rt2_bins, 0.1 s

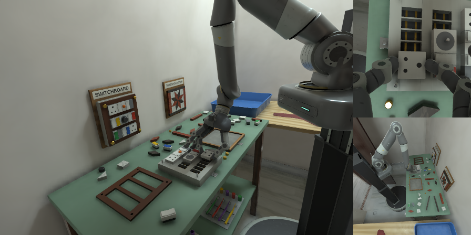R 424 -83 885, 39 34 -86, 77 -63 10, 39, tips 0 -33 176, 30 95 176, 0 30 177, -30 94 176. Base. Camera 532 602 1291, 2 -94 -33, -100 0 -8

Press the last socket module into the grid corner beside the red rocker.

0 127 129 128 128 128 128 215 128 128 128 128 128 128 128 128 128 128 128 128 128 128 128
